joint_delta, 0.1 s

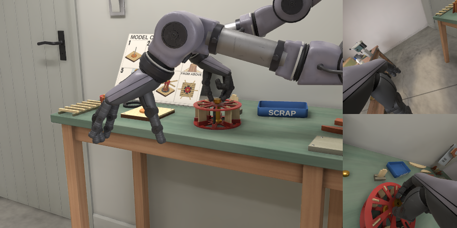R joints 45 -2 31 -18 -110 153, 521 -320 906, 0 -1 -100, -88 -47 0, 20, tips 15 29 125, 22 64 125, 5 64 126, -11 40 66, -27 37 59. L joints 19 -5 87 -5 -68 0, 590 235 947, 0 0 -100, -100 0 0, 96, tips 15 12 123, 26 -105 124, 5 -106 125, -16 -106 122, -40 -102 103. Torso joints 741. Base. Camera 297 950 1190, 27 -93 -25, -96 -28 -3

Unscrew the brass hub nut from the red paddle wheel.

R492497512486500471494t500507498i500498499m500498499r500500498l500500499 L500500500500499500500 B500500500
